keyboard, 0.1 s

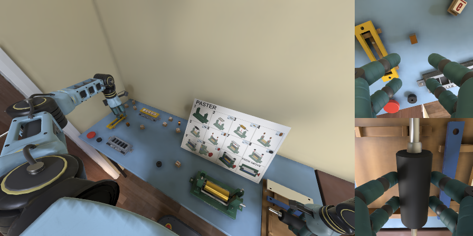R 434 579 37, 0 100 0, 48 0 88, 34, tips 19 -24 130, 19 26 131, -19 25 131, -19 -25 131. L -358 510 543, 0 100 0, 66 0 -75, 33, tips 18 25 131, 19 -24 131, -19 -24 131, -19 24 131. Base. Camera 639, 0 71 70, 100 0 0

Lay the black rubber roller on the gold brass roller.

R> a15 r21 w8 x15 L> x1
